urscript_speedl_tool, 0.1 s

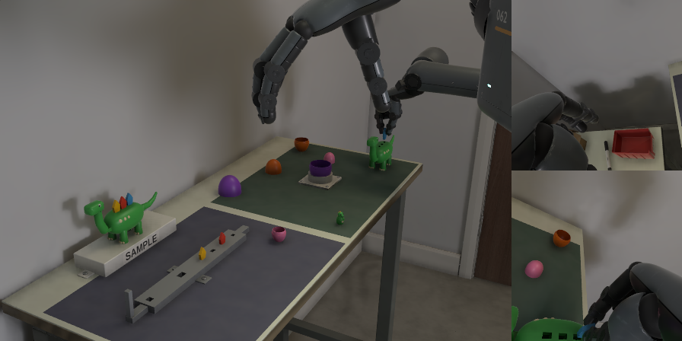R 346 533 1591, -3 100 1, -54 -3 84, 0, tips 17 38 124, 24 54 125, 6 45 64, -14 42 57. L 68 175 611, 0 100 0, 100 0 8, 96, tips 17 13 122, 29 -106 123, 6 -107 125, -18 -107 121. Base. Camera 631, 0 38 93, 100 0 0

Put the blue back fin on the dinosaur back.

speedl(in_tool([-0.002, -0.001, 0.014, 0.00, 0.00, 0.00]), a=5) # right
rq_move(254) # right
set_thumb([0.000, 0.000, 0.000]) # right
set_index([0.000, 0.000, 0.000]) # right
set_middle([0.000, 0.000, 0.000]) # right
set_ring([0.000, 0.000, 0.000]) # right
speedl(in_tool([0.000, 0.000, 0.000, 0.00, 0.00, 0.00]), a=5) # left
rq_move(0) # left
set_thumb([0.000, 0.000, 0.000]) # left
set_index([0.000, 0.000, 0.000]) # left
set_middle([0.000, 0.000, 0.000]) # left
set_ring([0.000, 0.000, 0.000]) # left
set_base([0.000, 0.000, 0.00])
